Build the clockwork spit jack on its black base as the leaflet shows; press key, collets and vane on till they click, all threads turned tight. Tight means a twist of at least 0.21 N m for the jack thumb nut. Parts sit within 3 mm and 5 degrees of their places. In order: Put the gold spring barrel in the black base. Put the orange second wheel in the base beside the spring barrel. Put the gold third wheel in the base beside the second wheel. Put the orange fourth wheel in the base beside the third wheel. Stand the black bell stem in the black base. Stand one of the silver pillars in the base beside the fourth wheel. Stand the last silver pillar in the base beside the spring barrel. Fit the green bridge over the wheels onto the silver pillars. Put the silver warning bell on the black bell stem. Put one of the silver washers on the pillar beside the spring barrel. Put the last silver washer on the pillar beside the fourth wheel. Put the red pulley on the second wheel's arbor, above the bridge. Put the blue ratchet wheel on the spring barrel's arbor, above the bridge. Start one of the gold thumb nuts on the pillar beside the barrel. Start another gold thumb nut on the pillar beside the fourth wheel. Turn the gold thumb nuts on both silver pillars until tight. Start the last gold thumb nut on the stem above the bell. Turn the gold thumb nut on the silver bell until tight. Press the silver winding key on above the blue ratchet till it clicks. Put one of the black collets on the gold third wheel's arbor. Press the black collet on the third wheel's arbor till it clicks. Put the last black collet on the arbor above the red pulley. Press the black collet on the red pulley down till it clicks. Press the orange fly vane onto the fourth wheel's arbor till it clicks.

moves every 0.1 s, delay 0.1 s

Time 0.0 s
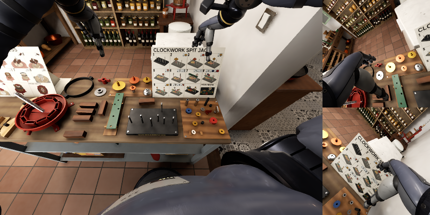C555 R547562364500600500473500596096t515488623i521606624m504606625r487607622l472604602e612502286 L448554359500600500527500404096t515512623i521394624m504394625r487393622l472396602e399539286

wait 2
R502501499
R506503498500499500500e508510500
R509506496499498500500e514518500
R513509495499498500500e518523499
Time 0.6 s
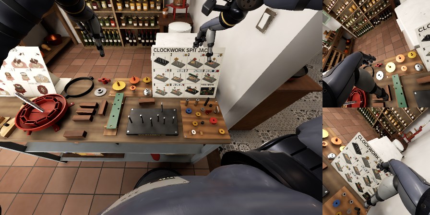C555 R548563364500600500472500596096t515488623i521606624m504606625r487607622l472604602e614504286 L448554360500600500527500404096t515512623i521394624m504394625r487393622l472396602e400539286

R516511494500498500500e521528497
R518512493500497500500e523535496
R520514492e523541495
R522516491500498500500e522546493
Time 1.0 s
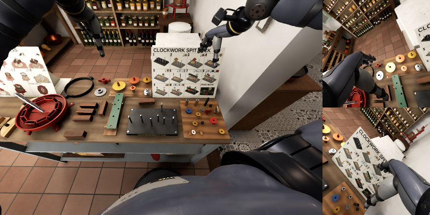C555 R555568361500600499469501595096t515488623i521606624m504606625r487607622l472604602e622516285 L448554360500600500527500404096t515512623i521394624m504394625r487393622l472396602e399539286

R523518490e521550490
R523519489500499500500e517551489
R524519489e514552487
R523519489501500499500
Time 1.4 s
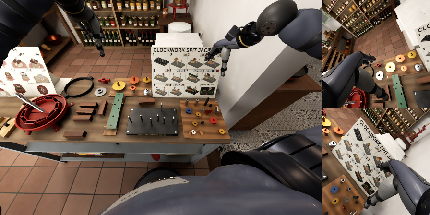C555 R565576356500600500467500594096t515488623i521606624m504606625r487607622l472604602e631538280 L448554359500600500527500404096t515512623i521394624m504394625r487393622l472396602e399539286

R522520489501501499500
R520519489500502500500
R518518489500503500500
R516516489500503500500
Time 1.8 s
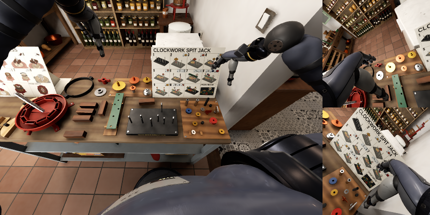C555 R574585352500600501469499595096t515488623i521606624m504606625r487607622l472604602e634561274 L448554360500600500527500404096t515512623i521394624m504394625r487393622l472396602e399539286

R513514490499502499500
R510511492499502499500
R507508495
R504504497500501500500
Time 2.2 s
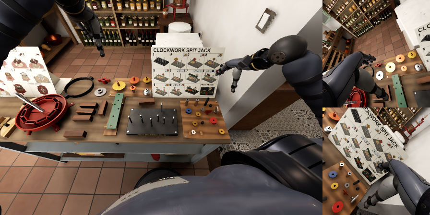C555 R580590348500600500473500596096t515488623i521606624m504606625r487607622l472604602e633574268 L448554360500600500527500404096t515512623i521394624m504394625r487393622l472396602e399539286

hold
hold
hold
hold
Li501500500r500508501l500501501
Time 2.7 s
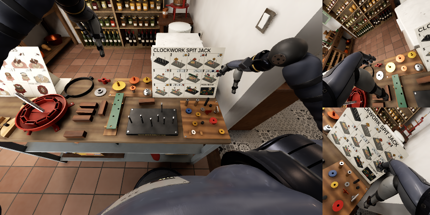C555 R580591347500600500473500596096t515488623i521606624m504606625r487607622l472604602e632576267 L448554360500600500527500404096t515512623i521394624m504394625r487393622l472396602e399539286

Li502500500m501500500r500538496l502520507
Lm502500500r502563471l505552499
Li502500500r502555450l507563472
Lr502529451l505543453
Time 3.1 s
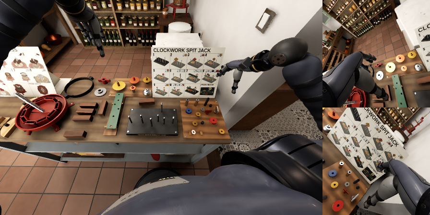C555 R580591347500600500473500596096t515488623i521606624m504606625r487607622l472604602e632576267 L448554360500600500527500404096t515512623i523395624m505394625r488445607l475432608e399539286

Lr501506471l502516460
Ll500500483
Lr501499497l501500497
Ll501500498
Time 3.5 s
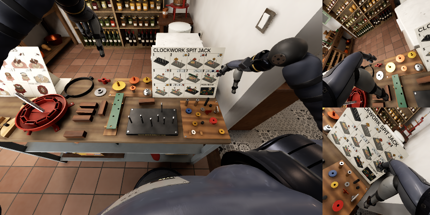C555 R580591347500600500473500596096t515488623i521606624m504606625r487607622l472604602e632576267 L448554360500600500527500404096t515512623i524395624m506394625r490460567l479462563e399539286

Ri501500500r500492501l500499501 Lr500500499
Ri502500500m501500500r500462496l502480507
Rm502500500r502437471l505448498 Ll500500499
Ri502500500m502500500r502445450l507437472
Rr502471451l505457452 Ll500499499
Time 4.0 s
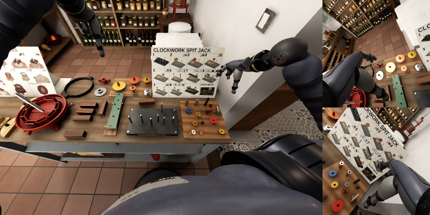C555 R580591347500600500473500596096t515488623i523605624m505606625r488554608l475568608e632576267 L448554360500600500527500404096t515512623i524395624m506394625r490460566l479462561e399539286

Rr501494471l503484462
Rl500501482
Rr501501497l500501495
Rl500501497 L498506503t500492501i500511501m500508500
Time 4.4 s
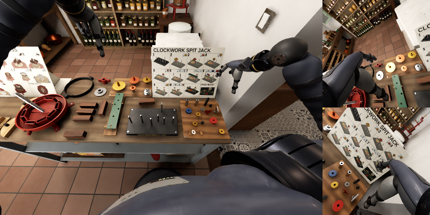C555 R580591347500600500473500596096t515488623i524605624m506606625r490539567l479539563e632576267 L448554360500600500527500404096t515512623i524395624m506394625r490460566l479461560e399539286

Rr500501499 L495517509500501500500t500488501i500515501m500512500
Rl501500499 L492529516500502500500t500488501i500514500m500512500
L489539521501502500500t500488500i500511500m500512500
Rl500500499 L487545524501502500500t500487500i500512500m500512500
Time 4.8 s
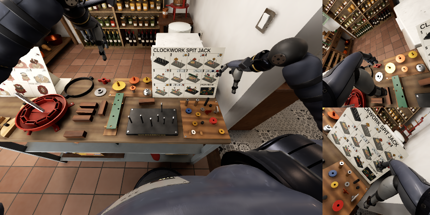C555 R580591347500600500473500596096t515488623i524605624m506606625r490541566l479539560e632576267 L445563365500600500525500403077t515500624i524410625m506406625r490460566l479461560e399543287

L487546525501503500500t500487500i500513500m500512500
L488545524501503500500t500488500i500512500m500512500
L488546524501502500500t500489500i500512500m500512500e502520500
L488546525502502500500t500490500i500512500m500512500e505517503
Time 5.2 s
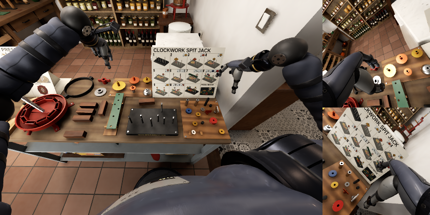C555 R580591347500600500473500596096t515488623i524605624m506606625r490541566l478539560e632576267 L440583375500600501521501402048t515485624i524425625m506421625r490460566l479461560e399554287

L487545525502503500500t500491500i500505500m500512500
L487545524t500491500i500505500m500505500
R500500500 L487546524501502500500t500497500m500505500
L488546524501503501500t500496500
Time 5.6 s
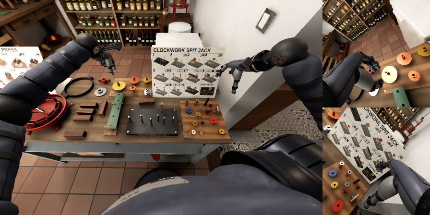C555 R580591347500600500473500596096t515488623i524605624m506606625r490541566l478539560e633576267 L435603386500600502518502402026t515474624i524434626m506433625r490460566l479461560e402562288

L489545524502503501500t500497499i500502499m500502499l500500499
L491539520502502500500t501487497i499507498m500506498r500499498l500500498
L494531512t500497499i500502499m500502499r500499500l500500499
L497520505t501491498i499504499m500505499r500499498l501500499
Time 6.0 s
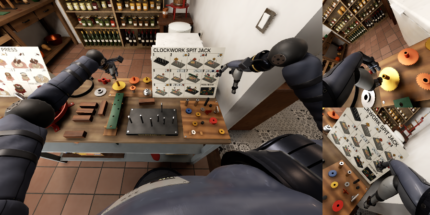C555 R580591347500600500473500596096t515488623i524605624m506606625r490541566l478539560e632576267 L430621395500600503514503401014t516467623i523439624m506437624r490460565l478461559e411570292

L499508501t499505501i500496501m500498501r500500501l501500501
hold
Lt499506502l500500501
L500500500
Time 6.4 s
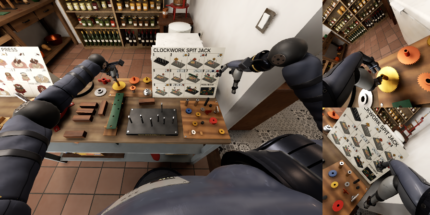C555 R580591347500600500473500596096t515488623i524605624m506606625r490541566l478539560e632576267 L430625396500600504514504401018t515469623i523437625m506437625r490459566l479461559e413572292

L500503499
L501509499
L501513499
L501514499
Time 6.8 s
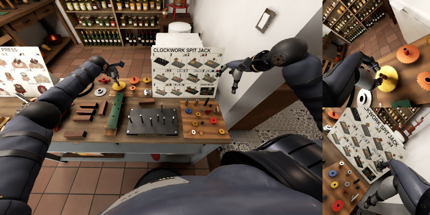C555 R580591347500600500473500596096t515488623i524605624m506606625r490541566l478539560e632576267 L430627396499600503514504401020t515471625i523436625m506436625r490459566l479461560e413573292

L500512499t500494500i500504500m500504500
L500508500
L499504500t500494500m500504500
L499502500t500495500i500504500m500504500
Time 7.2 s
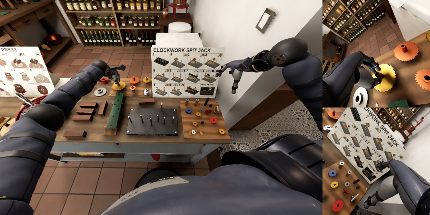C555 R580591347500600500473500596096t515488623i524605624m506606625r490541566l478539560e632576267 L430632395500600503514504401013t515467625i523439625m506439625r490459566l479461560e414575292

Lt500500499i500504500m500504500
Li500504500m501500500
Lt500498499i500501500m500501500
Lt501490498i500502499m500503498r500500499l500500499
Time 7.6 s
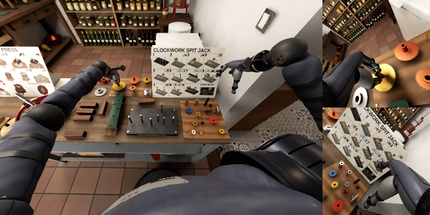C555 R580591347500600500473500596096t515488623i524605624m506606625r490541566l478539560e632576267 L430632396500600504514504401011t515467624i524442625m506441625r490459566l479461560e414576292

Lt501483495i499504498m500507497r500500497l500500497
L500493500t501486496m500506497l501500497
L500481500t501486496i499505498m500506497r500500497e493488501
L505469494500500500500t501486496i499507498m499507497r500500497l501499498
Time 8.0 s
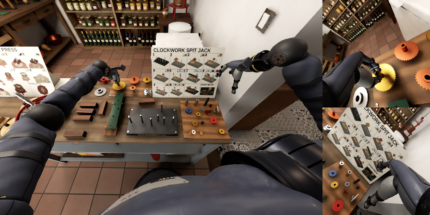C555 R580591347500600500473500596096t515488623i524605624m506606625r490541566l478539560e633576267 L430631395500600503515503401007t515464624i524442625m506441625r490460563l479461557e414575292

L513463481t501485495i499508497m499508496l501500498
L521468468t502483494m499509496r500500497l500500498
L526478461i498509497m500509496r500500497l500500498
L528486458t502483493l500500498
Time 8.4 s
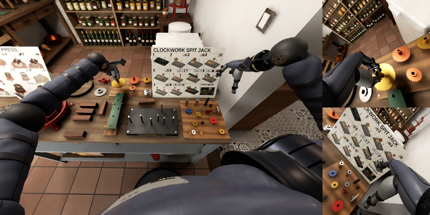C555 R580591347500600500473500596096t515488623i524605624m506606625r490541566l478539560e632576267 L436618386499600504515504401006t515463624i524442625m506442625r490460560l479461555e405570288

L529488457r500499497l500499498
L529488456e486500489
L530488456e489497492
L530487457t502483494i498509496r499499499l500499499e493497495
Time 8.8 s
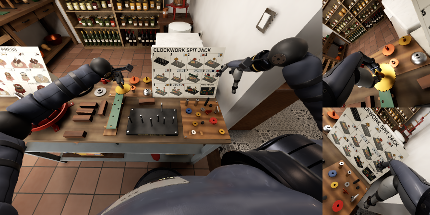C555 R580591347500600500473500596096t515488623i524605624m506606625r490541566l478539560e633576267 L448613367499600504515504401006t515463624i524442625m506442625r490459557l479460552e397571282

L529487457e496499497
L529488457e499500499
L529489457r500499499l500499499e502500502
L530488457e505499505
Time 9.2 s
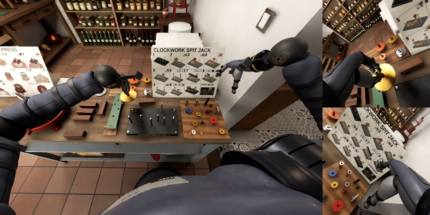C555 R580591347500600500473500596096t515488623i524605624m506606625r490541566l478539560e633576267 L460608349499600504515504401006t515463624i524442625m506442625r490458557l478459552e395571281

L530488457e509499508
L530488457e512500510
L529489458e516501512
L524495465e515503511
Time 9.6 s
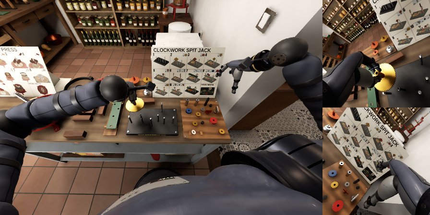C555 R580591347500600500473500596096t515488623i524605624m506606625r490541566l478539560e632576267 L472604330499600504515504401006t515463624i524442625m506442625r490458556l478458551e398571283

L516506478e511507506
L508511489e507508502
Le502504500
hold
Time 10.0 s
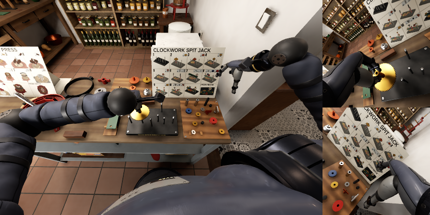C555 R580591347500600500473500596096t515488623i524605624m506606625r490541566l478539560e632576267 L478606322499600503515503401006t515463624i524442625m506442625r490458556l478458551e403573286

hold
hold
L500501498501500501500
L500503497502500501500
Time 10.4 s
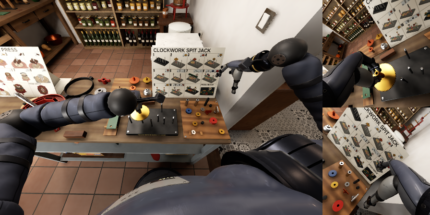C555 R580591347500600500473500596096t515488623i524605624m506606625r490541566l478539560e632576267 L478607322499600504515504401006t515463624i524442625m506442625r490458556l478458551e403574286

L501504498
L500503499
L500503500
L500503500
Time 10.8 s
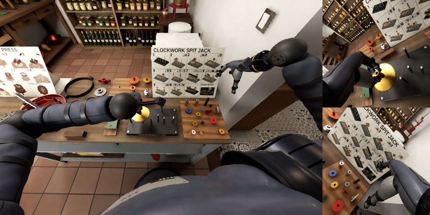C555 R580591347500600500473500596096t515488623i524605624m506606625r490541566l478539560e632576267 L478608321499600505515505401006t515463624i524442625m506442625r490458556l478458551e403575285

hold
hold
hold
L500510499
L500522499
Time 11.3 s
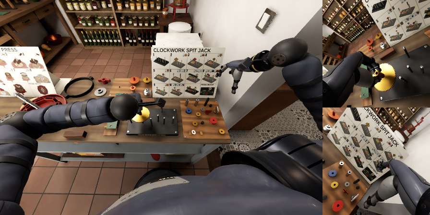C555 R580591347500600500473500596096t515488623i524605624m506606625r490541566l478539560e632576267 L478609321499600505515505401006t515463624i524442625m506442625r490458556l478458551e403576285

L500530499t503483494i497510497r500499500e499513494
L500532500e499512494
L500529499
L500523499t502487496i498508497m500506497
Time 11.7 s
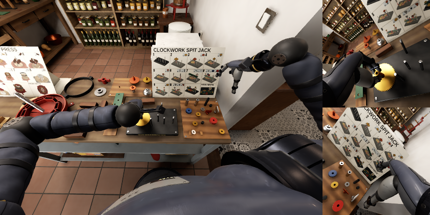C555 R580591347500600500473500596096t515488623i524605624m506606625r490541566l478539560e633576267 L478621321499600505515505401006t515463624i524442625m506442625r490457556l478458551e402581283

L500514499t501495499i500503499m500502499
L500506500t500501500i500499500m500499500
Lt500502500i500498500m500498500
Lt500503500i500496500m500496500
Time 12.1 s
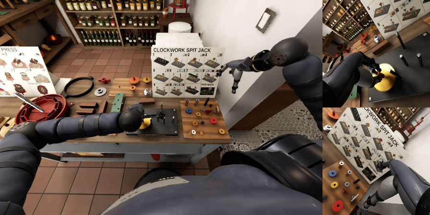C555 R580591347500600500473500596096t515488623i524605624m506606625r490541566l478539560e632576267 L478628321499600505515505401008t515464625i524442625m506442625r490457556l478458551e402584281

L500500500t500504500i500496500m500495500
Lt500505500i500495500m500494500r500502503l500502503
Li500497500m500497500r500501503l501503505
Lm500499500r500502506l500501503
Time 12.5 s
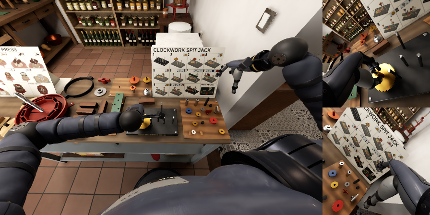C555 R580591347500600500473500596096t515488623i524605624m506606625r490541566l478539560e632576267 L478628321499600505515505401017t515469625i524437626m506436625r490457556l478458551e402584281

L500498500r500501503l501501505
L500487500r500500502
L499474500r500500502l501501504
L496463503e497479508
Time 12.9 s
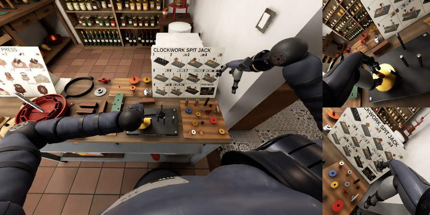C555 R580591347500600500473500596096t515488623i524605624m506606625r490541566l478539560e632576267 L478626321499600505515505401020t515471625i524436625m506435625r490459561l479461557e402583281

L491459508r500500502
L479473519500498501500r500500502l500500501
L468491529500496500500r500500502
L463502535500496499500
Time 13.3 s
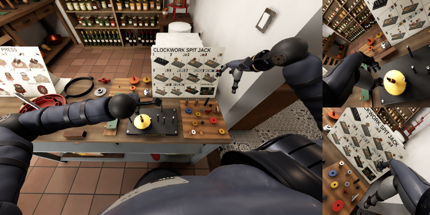C555 R580591347500600500473500596096t515488623i524605624m506606625r490541566l478539560e632576267 L474612325498600505516506401021t515471625i524436625m506435625r490459564l479461559e399575283

L462505536500496500500r500501501e483493487
L462506535500496500500r500501501e486493489
L463505534500496500500e489495491
L463505534500496500500e492498493
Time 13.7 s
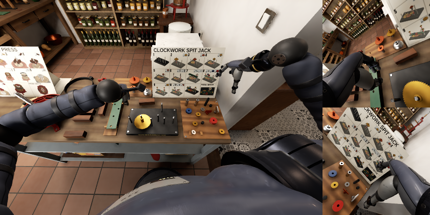C555 R580591347500600500473500596096t515488623i524605624m506606625r490541566l478539560e633576267 L458613341498600504522505402021t515471625i524436625m506435625r490460566l479461560e392573277

L462505535500496500500e494497495
L462506535500496499500e497499497
L463505535501496499500e500497501
L463506535501495500500
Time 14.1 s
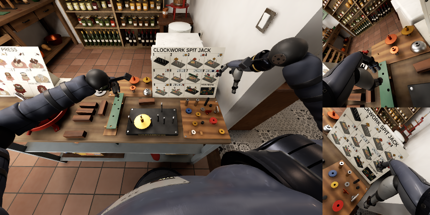C555 R580591347500600500473500596096t515488623i524605624m506606625r490541566l478539560e633576267 L442616356499600503527504404021t515471625i524436625m506435625r490460566l479461560e389571275

L463505535501496500500
L463505535500496500500
L463505535500496500500
L464505535500496500500
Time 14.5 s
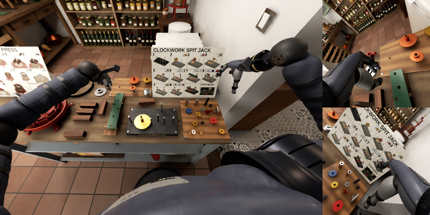C555 R580591347500600500473500596096t515488623i524605624m506606625r490541566l478539560e632576267 L426618372499600503533503406021t515471625i524436625m506435625r490460566l479461560e391571278

L466505533501496500500
L473504526501497501500
L481503518501498501500
L490501509500499500500
